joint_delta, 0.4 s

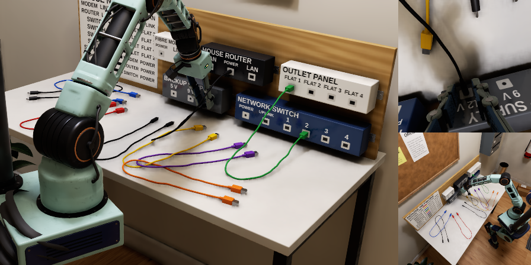R joints -22 37 17 86 -27 36 32, 604 347 866, 40 15 -90, -35 94 0, 28. Torso joints 228. Base. Camera -345 -1007 1492, 52 75 -41, 83 -55 4

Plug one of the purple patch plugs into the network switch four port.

R502490501511501499501504
